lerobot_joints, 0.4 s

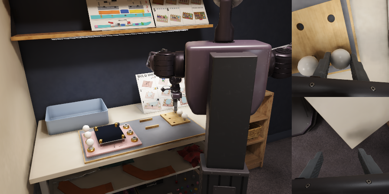R joints 102 46 -117 105 -71 4 66, 463 -219 921, 0 0 -100, 99 -14 0, 69. L joints 84 18 -111 48 -69 10 43, 613 193 839, 0 0 -100, 99 16 0, 38. Torso joints 761. Base. Camera -868 169 1459, 93 14 -34, 14 -99 -4
{"right_j1.pos": 102.2, "right_j2.pos": 46.3, "right_j3.pos": -116.6, "right_j4.pos": 105.2, "right_j5.pos": -70.6, "right_j6.pos": 3.6, "right_j7.pos": 65.7, "right_grip.pos": 63, "left_j1.pos": 83.7, "left_j2.pos": 17.6, "left_j3.pos": -110.7, "left_j4.pos": 48.4, "left_j5.pos": -68.9, "left_j6.pos": 9.9, "left_j7.pos": 43.2, "left_grip.pos": 34, "t1.pos": 761.0, "forward.pos": 0.0, "left.pos": 0.0, "turn_left.pos": 0.0}

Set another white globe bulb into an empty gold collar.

{"right_j1.pos": 102.3, "right_j2.pos": 46.2, "right_j3.pos": -117.1, "right_j4.pos": 105.3, "right_j5.pos": -70.2, "right_j6.pos": 3.5, "right_j7.pos": 65.9, "right_grip.pos": 63, "left_j1.pos": 92.3, "left_j2.pos": 27.8, "left_j3.pos": -110.0, "left_j4.pos": 66.8, "left_j5.pos": -72.8, "left_j6.pos": 8.9, "left_j7.pos": 57.0, "left_grip.pos": 32, "t1.pos": 763.0, "forward.pos": 0.0, "left.pos": 0.0, "turn_left.pos": 0.0}
